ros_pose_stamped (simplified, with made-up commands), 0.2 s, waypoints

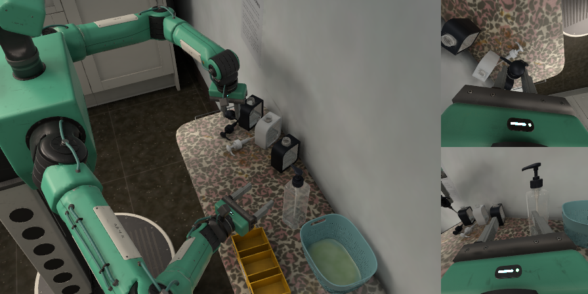R 540 -311 872, 92 38 0, 38 -92 -1, 76. L 578 2 915, 9 5 -99, -81 58 -4, 31. Base. Camera 235 -1018 1882, 19 67 -72, 94 -34 -6
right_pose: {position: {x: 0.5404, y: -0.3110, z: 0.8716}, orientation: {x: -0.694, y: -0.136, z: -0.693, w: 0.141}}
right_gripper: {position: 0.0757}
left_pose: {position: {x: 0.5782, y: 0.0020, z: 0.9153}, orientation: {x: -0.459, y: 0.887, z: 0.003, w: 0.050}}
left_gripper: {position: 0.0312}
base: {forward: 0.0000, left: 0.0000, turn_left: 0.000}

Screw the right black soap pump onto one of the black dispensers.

right_pose: {position: {x: 0.5441, y: -0.2554, z: 0.8662}, orientation: {x: -0.693, y: -0.137, z: -0.694, w: 0.140}}
right_gripper: {position: 0.0734}
left_pose: {position: {x: 0.5765, y: 0.0471, z: 0.9446}, orientation: {x: -0.509, y: 0.858, z: -0.043, w: -0.045}}
left_gripper: {position: 0.0000}
base: {forward: -0.0003, left: 0.0004, turn_left: 0.000}
